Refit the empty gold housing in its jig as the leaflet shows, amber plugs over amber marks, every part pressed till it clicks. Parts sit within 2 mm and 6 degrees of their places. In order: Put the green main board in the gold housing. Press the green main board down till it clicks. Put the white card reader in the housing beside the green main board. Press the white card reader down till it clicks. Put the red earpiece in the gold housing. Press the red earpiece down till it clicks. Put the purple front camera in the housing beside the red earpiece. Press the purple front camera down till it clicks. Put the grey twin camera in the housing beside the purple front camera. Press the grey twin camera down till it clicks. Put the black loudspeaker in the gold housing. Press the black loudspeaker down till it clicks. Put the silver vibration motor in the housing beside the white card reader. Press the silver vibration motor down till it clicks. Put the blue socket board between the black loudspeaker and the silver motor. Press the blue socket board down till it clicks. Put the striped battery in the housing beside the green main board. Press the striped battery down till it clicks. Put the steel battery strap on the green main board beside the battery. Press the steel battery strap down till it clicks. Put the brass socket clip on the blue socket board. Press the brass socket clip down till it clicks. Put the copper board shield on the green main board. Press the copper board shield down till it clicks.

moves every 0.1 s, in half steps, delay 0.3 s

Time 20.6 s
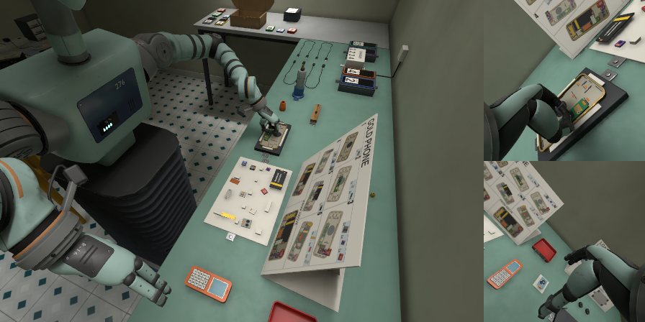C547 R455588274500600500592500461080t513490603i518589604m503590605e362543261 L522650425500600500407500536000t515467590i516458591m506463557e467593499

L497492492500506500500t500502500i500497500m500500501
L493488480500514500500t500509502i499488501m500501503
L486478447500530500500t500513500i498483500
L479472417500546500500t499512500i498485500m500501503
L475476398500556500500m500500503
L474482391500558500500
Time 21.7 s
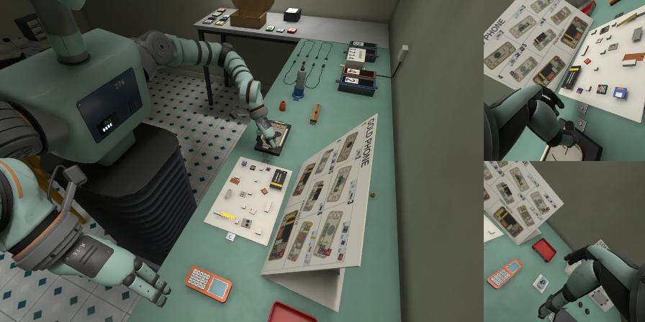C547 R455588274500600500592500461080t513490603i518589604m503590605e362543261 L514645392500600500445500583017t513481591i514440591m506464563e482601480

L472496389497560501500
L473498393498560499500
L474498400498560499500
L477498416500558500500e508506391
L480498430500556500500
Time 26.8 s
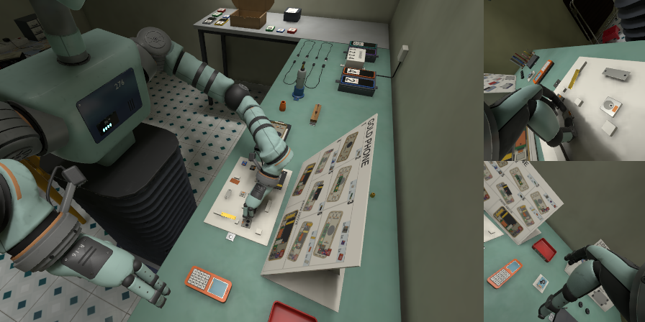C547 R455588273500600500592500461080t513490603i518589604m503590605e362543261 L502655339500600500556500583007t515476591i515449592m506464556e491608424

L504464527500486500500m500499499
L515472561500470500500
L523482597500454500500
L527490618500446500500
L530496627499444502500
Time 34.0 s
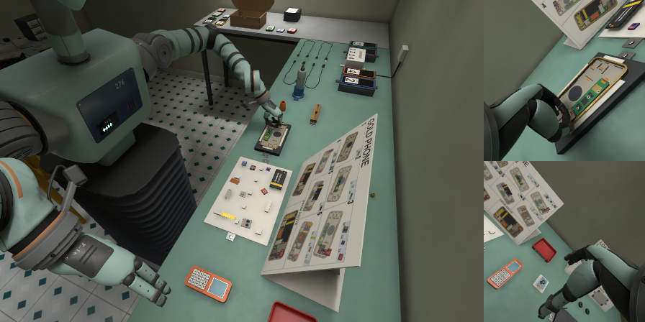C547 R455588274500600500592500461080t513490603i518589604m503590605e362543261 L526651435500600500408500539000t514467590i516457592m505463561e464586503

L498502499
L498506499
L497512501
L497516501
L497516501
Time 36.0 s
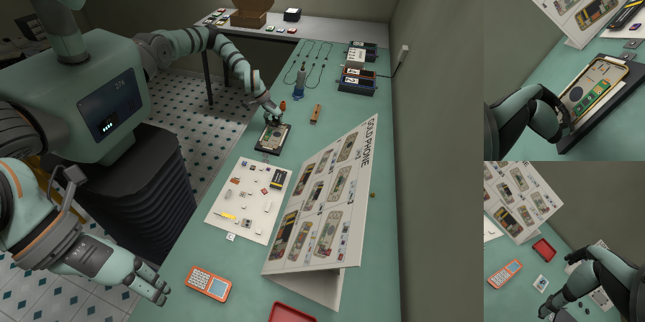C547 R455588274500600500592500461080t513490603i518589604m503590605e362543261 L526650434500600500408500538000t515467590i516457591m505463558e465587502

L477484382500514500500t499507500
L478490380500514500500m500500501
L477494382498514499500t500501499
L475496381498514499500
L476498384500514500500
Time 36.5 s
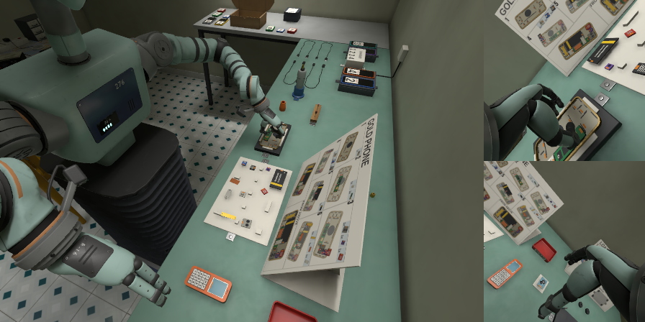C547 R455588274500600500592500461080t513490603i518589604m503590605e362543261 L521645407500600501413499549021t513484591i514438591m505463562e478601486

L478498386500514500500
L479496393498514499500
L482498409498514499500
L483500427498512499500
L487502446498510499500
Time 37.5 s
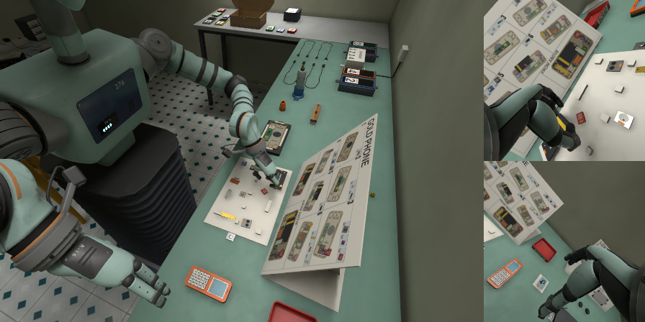C547 R455588273500600500592500461080t513490603i518589604m503590605e362543261 L512646357500600501426500567022t513485590i514437591m505463562e489613447

hold
hold
hold
L500498504
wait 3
L499508502500502500500
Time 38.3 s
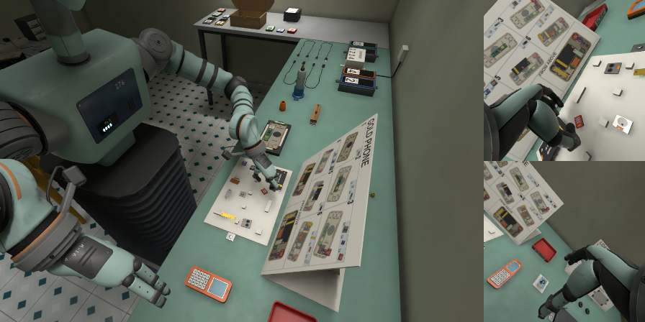C547 R455588273500600500592500461080t513490603i518589604m503590605e362543261 L512646357500600500426500568022t513485590i514437591m505463562e489613447

L499518502
L499524504499502502500
L499528504
L499524502
L499518502
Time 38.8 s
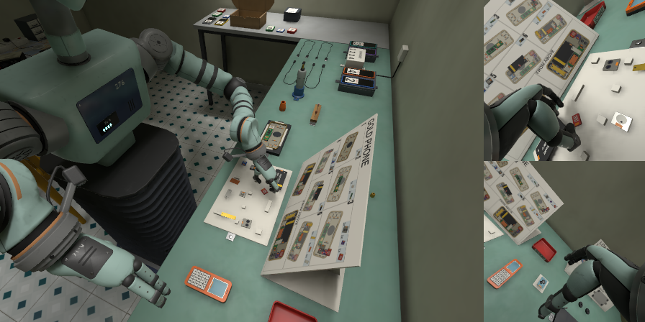C547 R455588273500600500592500461080t513490603i518589604m503590605e362543261 L512650357500600500427500569022t513485590i514437591m505463562e488614447

L499510502
L497504501
hold
hold
hold
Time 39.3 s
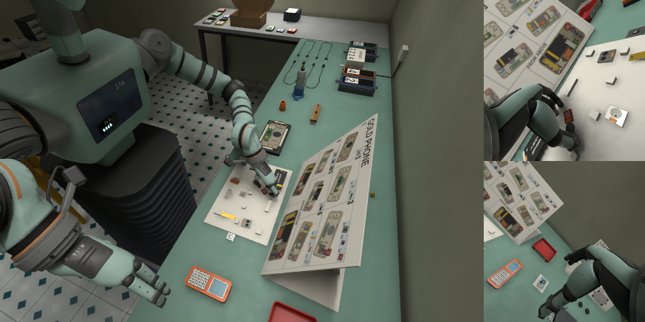C547 R455588273500600500592500461080t513490603i518589604m503590605e362543261 L512655357500600500428500569022t513485590i514437591m505463562e487616447

Lt500496500i500505500
hold
Lt500495500
Lt501497500i501505500
Lt501498500
Lt501498500i501505500
Lt500497500i500504500
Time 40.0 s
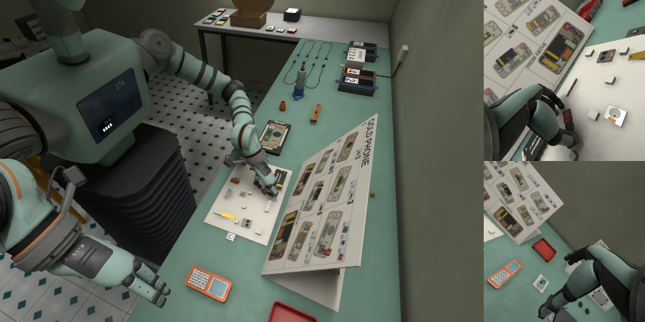C547 R455588273500600500592500461080t513490603i518589604m503590605e362543261 L512655357500600500427500569015t514480590i514442591m505463562e487616447

L499498502t500497500i500504500
Lt500496500i500504500
Lt500499500i500501500
Lt500499499i500502499m500500499
Lt500497498i501505497m500500497
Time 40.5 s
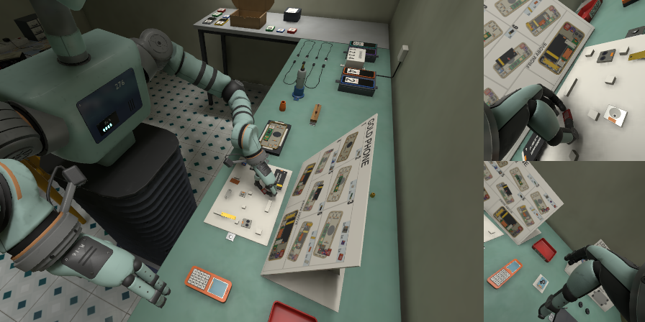C547 R455588273500600500592500461080t513490603i518589604m503590605e362543261 L512655357500600500427500569009t514477591i515448592m505463562e487616447

Lt500495498
Lt500494498i501507497m500500497
Lm500500497
hold
Lm500500497
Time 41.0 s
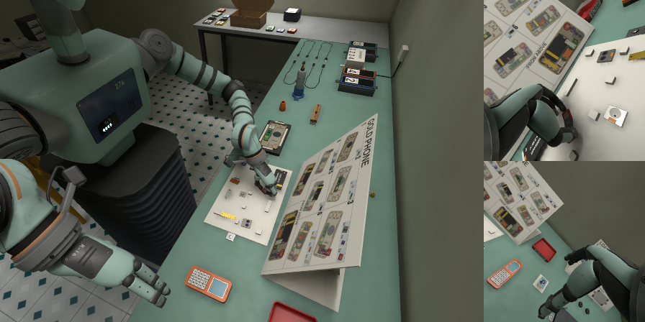C547 R455588273500600500592500461080t513490603i518589604m503590605e362543261 L512655357500600500427500569008t515476590i515448592m505463560e487616447

L499496502
L499490502
L500482506500504500500m500500498
L501470515500510500500
L508464540500524500500
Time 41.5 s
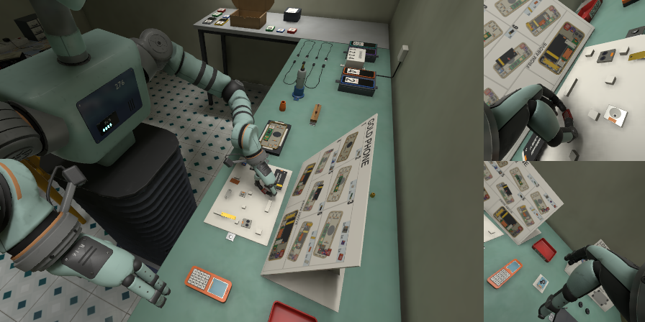C547 R455588273500600500592500461080t513490603i518589604m503590605e362543261 L512655357500600500427500569008t515476591i515448592m505463556e487616447

L519464574500544500500m500499498
L526470600500558500500
L531478615500564500500
L532486616499564502500
L530492610499566502500e481464561
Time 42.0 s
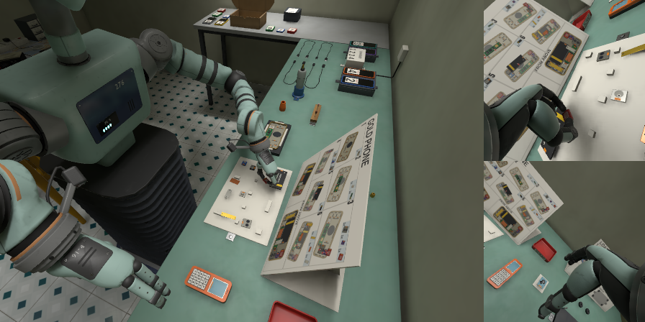C547 R455588273500600500592500461080t513490603i518589604m503590605e362543261 L515647368500600501447500585008t515476591i515448592m505463553e489606464

L526496598500566500500e484484537
L523500584500564500500
L518506565499558502500
L512510547500548500500
L507512531502534501500
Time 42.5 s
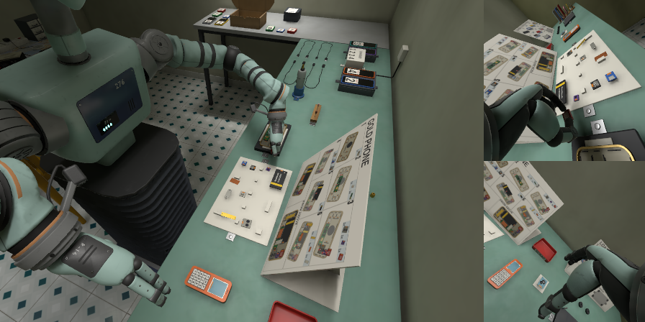C547 R455588274500600500592500461080t513490603i518589604m503590605e362543261 L523645397501600500505500600009t515476591i515448592m505462553e484597479

L502508516502520501500
L500502506500510500500
hold
L497498501
hold
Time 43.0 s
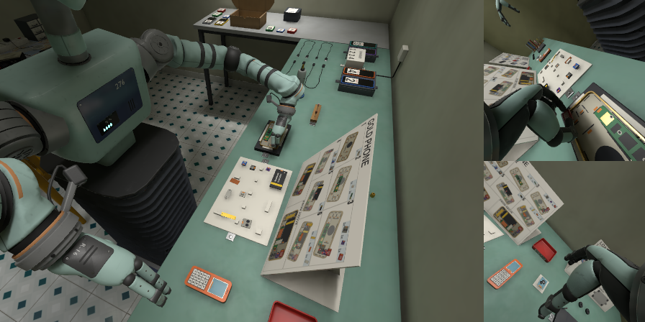C547 R455588274500600500592500461080t513490603i518589604m503590605e362543261 L526648407500600499539501592009t515476591i515448592m505462553e486598477

hold
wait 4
L498502499500496500500
L496508499500494500500
L496508500500494500500
L497506501
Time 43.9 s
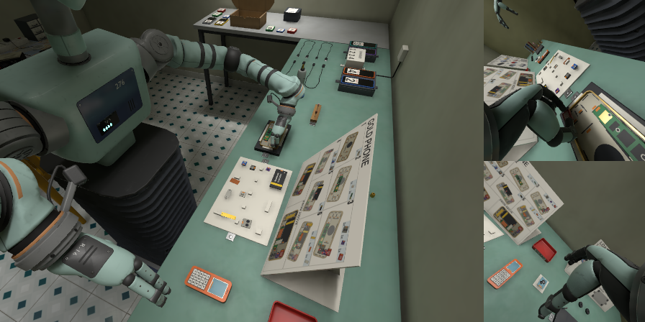C547 R455588274500600500592500461080t513490603i518589604m503590605e362543261 L526649407500600500538500593009t515476591i515448592m505462553e485598477

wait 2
L498498499
hold
Lt500495498i501505498
Lt500498499i500502499
Lt500501500i500499500
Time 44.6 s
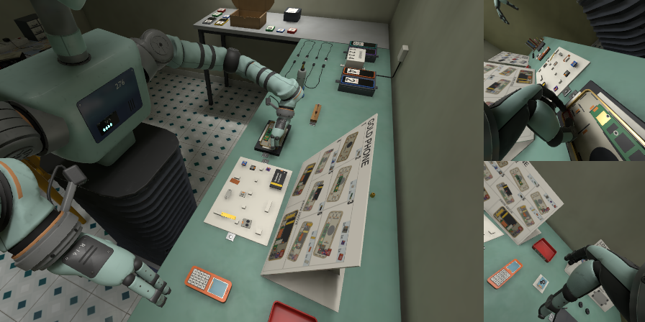C547 R455588274500600500592500461080t513490603i518589604m503590605e362543261 L526651406500600500536500593009t515476591i515448592m505462553e485599477

Lt500502500i500498500
Lt500503500i500497500
Li499495500m500500501
hold
hold
hold
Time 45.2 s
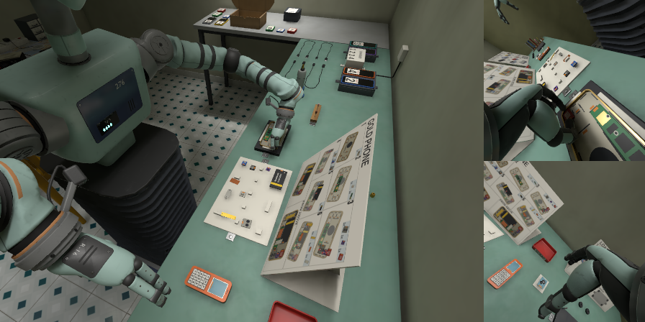C547 R455588274500600500592500461080t513490603i518589604m503590605e362543261 L526651406500600500536501593013t515479591i515445592m505462553e485599477

L497496501i500499500
L497494501
L501494498m500501504
L503496497t500499500m500501506
Li500501500m500501506
Lm500500505
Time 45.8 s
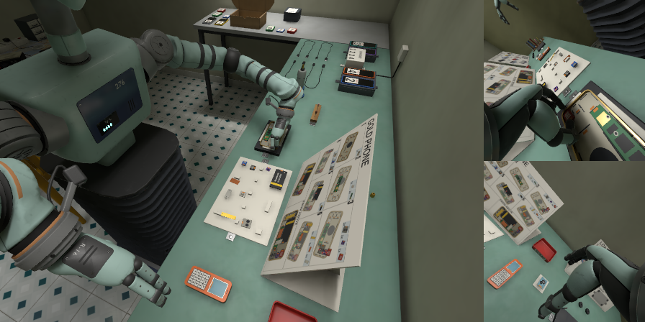C547 R455588274500600500592500461080t513490603i518589604m503590605e362543261 L526650406500600500536501593014t515479591i514442592m505463554e485599477

hold
Lm500500502
Lt499498500i500503500
Lt500495500i501505500
Li501505500
Li500505500
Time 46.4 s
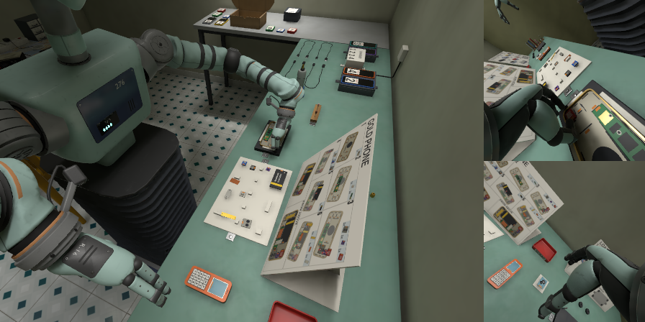C547 R455588274500600500592500461080t513490603i518589604m503590605e362543261 L526651406500600500536500593012t515478591i514444592m505464562e485599477

Li500505500
Lt500498499i501505500
Li501505500
Lt500497500i501505500
Lt500497500i501505499
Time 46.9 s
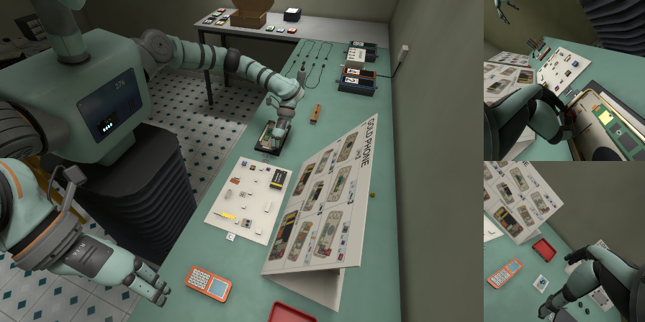C547 R455588274500600500592500461080t513490603i518589604m503590605e362543261 L526651406500600500536500593003t515473591i515451592m505464562e485599477

Lt500496500i500504499
Lt500496500
Lt500496500
Lt500496500
L498496499t500495500
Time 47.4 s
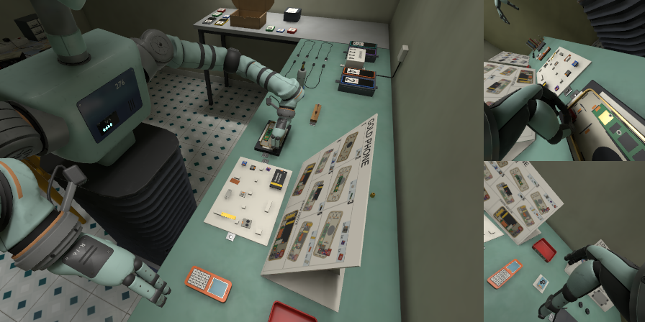C547 R455588274500600500592500461080t513490603i518589604m503590605e362543261 L526651406500600500536500593000t515469591i516457591m505464562e485599477

L496498499t500499499i500502499
L496502499t500498498i500503498m500500498
L497506501i501504498m500500497
hold
Lm500500498
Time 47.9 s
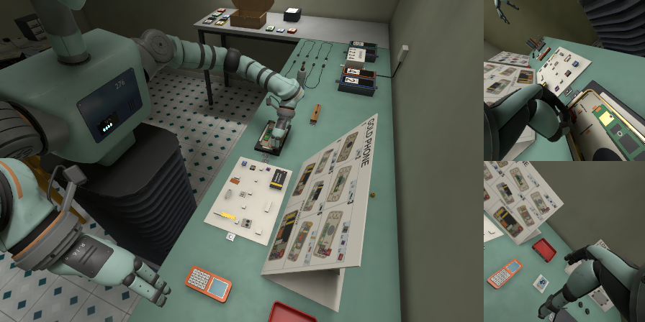C547 R455588274500600500592500461080t513490603i518589604m503590605e362543261 L526651406500600500536500593000t515467591i516457591m505464562e485600477

L499500502500506500500i500502499m500500498
L499500502500510500500
L499500502501512498500
L499500502501514498500
L499500502500514500500
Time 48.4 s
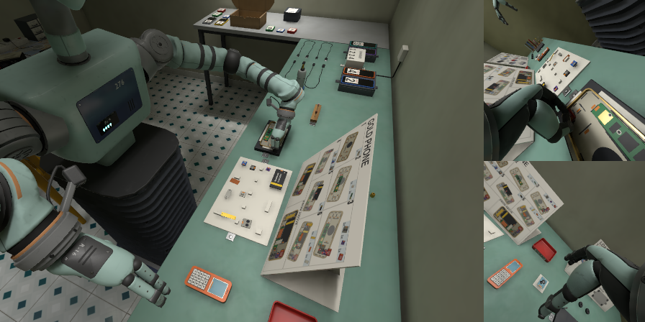C547 R455588273500600500592500461080t513490603i518589604m503590605e362543261 L526651406500600500539501592000t514467590i516458591m505464558e486600476

L499500502500512500500
hold
L499498502500502500500
L499496502
L499492502
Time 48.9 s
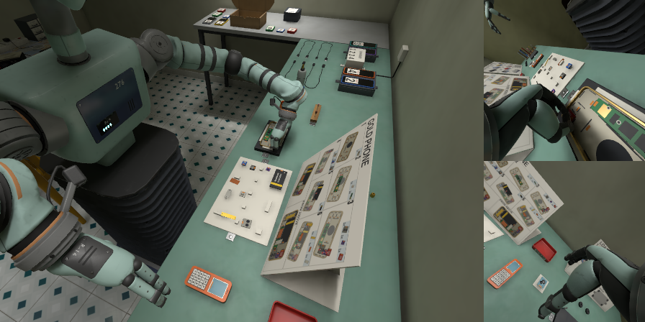C547 R455588273500600500592500461080t513490603i518589604m503590605e362543261 L526651406500600500548500588000t515467590i516458591m505464558e487600474

L497490501
L497492501
L497494501
hold
hold
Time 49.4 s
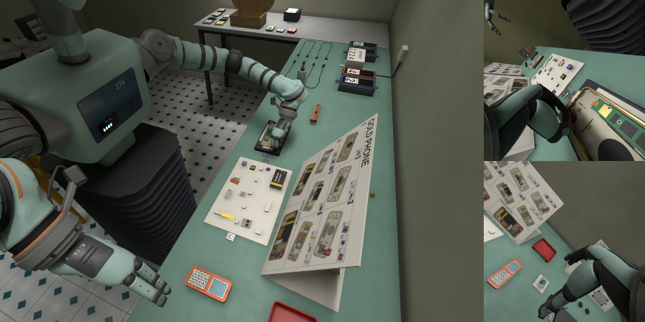C547 R455588274500600500592500461080t513490603i518589604m503590605e362543261 L526650406500600500549500587000t514467590i516458591m505464558e487599474

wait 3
L499500502
L499502502
L497502501
Lt500498499
hold
L497498501t500499499
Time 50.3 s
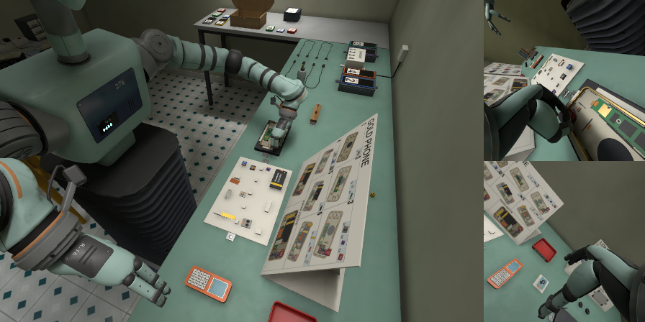C547 R455588274500600500592500461080t513490603i518589604m503590605e362543261 L526651406500600500549500587000t514467590i516458591m505464558e487600474

L497502501
L500504500i501501499
L500502500500502500500
Li500501500
L497506501500502500500i500502500
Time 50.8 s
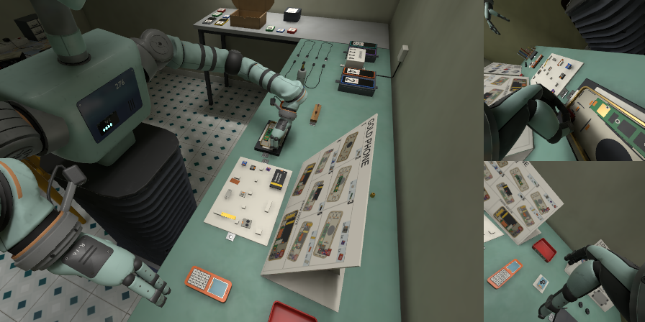C547 R455588274500600500592500461080t513490603i518589604m503590605e362543261 L526651406500600500549500587000t514467590i516458591m505464558e487600473

L497510501t501497500
L499514502
L499518502
hold
hold
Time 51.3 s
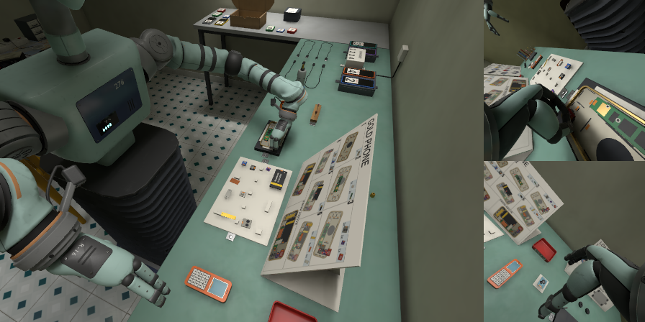C547 R455588274500600500592500461080t513490603i518589604m503590605e362543261 L526652406500600499550500587000t515467590i517459590m505464558e487600473

L499510504
L499502504
L499494504
L499488502
hold
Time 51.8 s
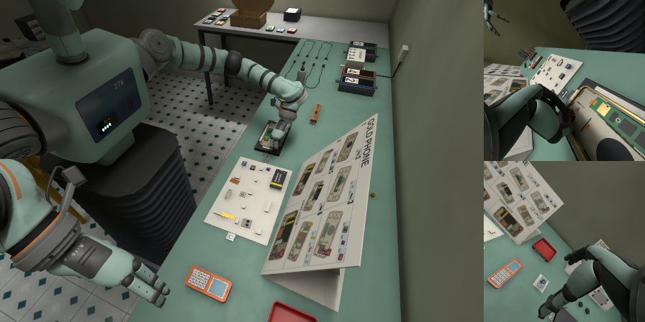C547 R455588273500600500592500461080t513490603i518589604m503590605e362543261 L526652406500600500550500587000t515467590i517458590m505464558e487600473

L496492500t500498499
hold
hold
L499494502
L498488499t500501499i499498499m500500501
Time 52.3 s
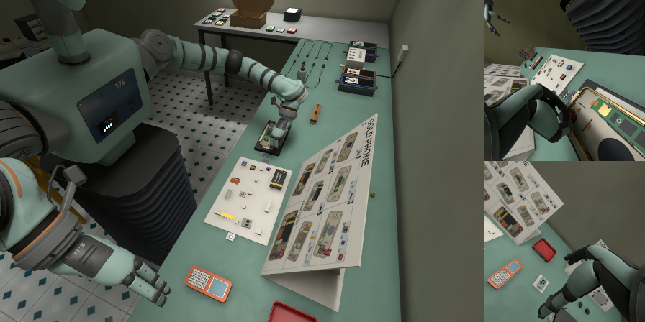C547 R455588274500600500592500461080t513490603i518589604m503590605e362543261 L526650406500600500550500587000t515467591i517458591m505464558e487599473

L493478484t500507500i498490500m500500503
L485470462t500511500i498485500m500500504
L472476427500498500500t500511501m500500504
L462486399500496500500m500500502
L465496407500496500500t500503500
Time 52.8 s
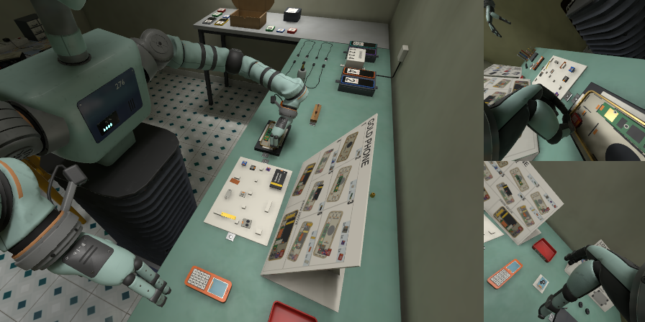C547 R455588274500600500592500461080t513490603i518589604m503590605e362543261 L525646402500600500550500587003t514472590i515450591m505464560e488598472

L473502432500496500500
L483502461
L491500484
L497500497
hold
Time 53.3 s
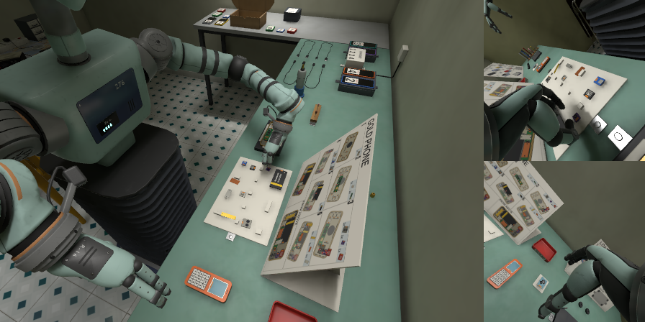C547 R455588273500600500592500461080t513490603i518589604m503590605e362543261 L517646381500600501547499588013t514479591i514442591m505464562e492601461

hold
L497508501500498500500
L497518501500496500500
L497526501
L499528502498498499500
L497524501
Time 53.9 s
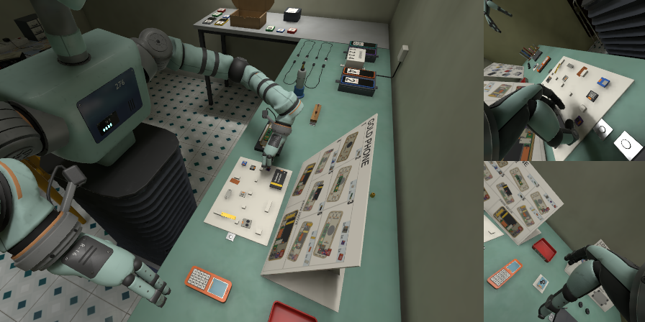C547 R455588273500600500592500461080t513490603i518589604m503590605e362543261 L517648380500600500546500589013t514479591i514442591m505464562e491603461

L497518501
L499510502
L500504500
hold
L497498501
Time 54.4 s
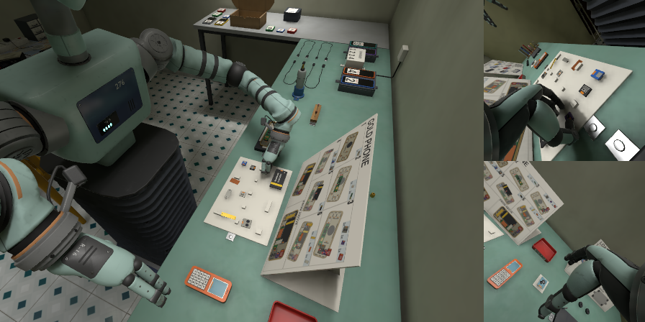C547 R455588273500600500592500461080t513490603i518589604m503590605e362543261 L517655380500600500545500589013t514479591i514442591m505464562e490606460

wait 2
Lt500497500i500503500
Lt500495500i500505500
hold
Li500505500
Lt500498500i500505500
